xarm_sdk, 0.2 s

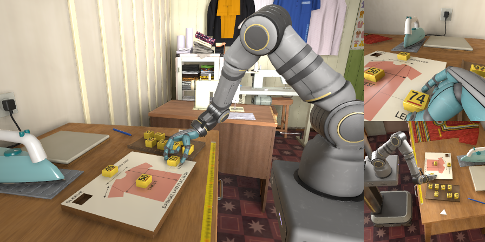R 470 -49 34, 6 68 -73, 100 -9 -1, 28, tips 12 11 105, 13 67 105, 6 36 62. Base. Camera 277 535 347, 26 -92 -29, -96 -27 0
arm.set_servo_cartesian([469.8, -48.5, 33.5, -179.4, -43.2, 84.5])
arm.set_gripper_position(292)
arm.move_thumb(12.2, 11.3, 104.8)
arm.move_index(12.7, 66.7, 105.5)
arm.move_middle(5.6, 36.4, 62.2)
base.move(0.0, 0.0, 0.0)

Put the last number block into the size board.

arm.set_servo_cartesian([469.8, -49.2, 41.2, -179.4, -43.3, 84.5])
arm.set_gripper_position(290)
arm.move_thumb(12.4, 10.6, 104.4)
arm.move_index(12.8, 66.6, 105.5)
arm.move_middle(5.6, 36.4, 62.4)
base.move(0.0, 0.1, 0.0)
